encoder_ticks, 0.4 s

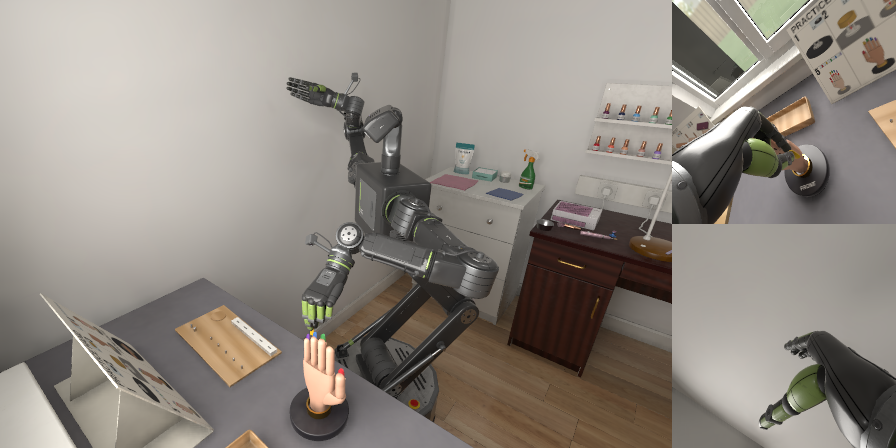R joints 28 112 51 136 -114 80 -19, 273 -279 673, 88 39 27, 37 -92 14, 96, tips 15 -12 123, 21 106 124, 4 106 125, -13 107 122, -28 104 102. L joints 106 94 -96 130 -131 88 -104, 394 465 202, 14 12 -98, -72 -67 -19, 0, tips 15 -41 124, 17 -54 124, 7 -45 63, -10 -42 56, -22 -42 51. Torso joints 353. Base. Camera 535 1161 789, -25 -87 -42, -96 27 1
2371,3326,2627,3597,755,2963,1833,96,15,-12,123,21,106,124,4,106,125,-13,107,122,-28,104,102,3255,3122,959,3530,557,3044,870,0,15,-41,124,17,-54,124,7,-45,63,-10,-42,56,-22,-42,51,353,0,0,2048

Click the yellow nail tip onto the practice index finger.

2371,3327,2627,3596,755,2963,1833,96,15,-12,123,21,106,124,4,106,125,-13,107,122,-28,104,102,3369,3229,1026,3471,642,3080,656,0,16,-46,122,18,-48,122,7,-45,63,-10,-42,56,-22,-42,51,353,0,0,2048
